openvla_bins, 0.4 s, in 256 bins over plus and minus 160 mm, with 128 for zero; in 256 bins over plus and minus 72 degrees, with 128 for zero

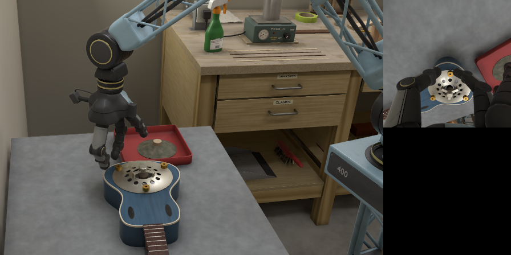R -198 69 1308, -7 89 46, 36 -40 84, 26, tips 0 -26 176, 30 124 157, 0 24 178, -30 124 157. Camera 780, 7 -88 -46

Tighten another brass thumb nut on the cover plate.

131 126 127 133 66 97 45 128 128 128 128 128 128 128 128 128 128 128 128
